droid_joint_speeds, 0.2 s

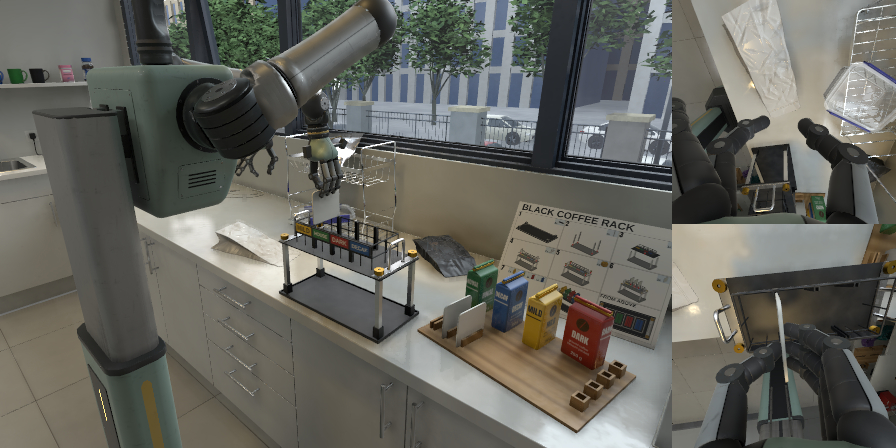R joints 120 11 -113 108 -70 21 -86, 465 -33 344, 4 -9 -100, 1 -100 9, 0, tips 0 -10 144, 23 7 146, 0 7 146, -23 7 146. L joints 117 51 -127 85 -75 18 -70, 570 412 312, 0 -1 -100, 98 -19 0, 32, tips 0 26 144, 23 -102 129, 0 -24 147, -23 -102 129. Torso joints 870. Base. Camera -325 -874 661, 66 67 -34, 71 -71 -2

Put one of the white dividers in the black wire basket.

[-0.04, 0.00, -0.02, 0.00, 0.02, -0.04, 0.01, 1.00, 0.000, 0.000, 0.000, 0.000, 0.000, 0.000, 0.000, 0.000, 0.000, 0.000, 0.000, 0.000, 0.00, 0.00, 0.00, 0.00, 0.00, 0.00, 0.00, 0.75, 0.000, 0.000, 0.000, 0.000, 0.000, 0.000, 0.000, 0.000, 0.000, 0.000, 0.000, 0.000, 0.000, 0.000, 0.000, 0.00]
